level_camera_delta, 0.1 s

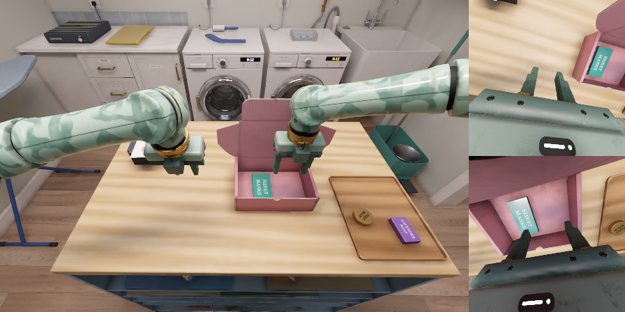R 155 441 361, 0 100 1, 100 0 -1, 68. L -117 388 315, 0 97 26, 100 0 0, 34. Base. Head 0 47. Camera 554, 0 73 68, 100 0 0

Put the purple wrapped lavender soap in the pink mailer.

R568497493499500500500 L500500500 B500500500
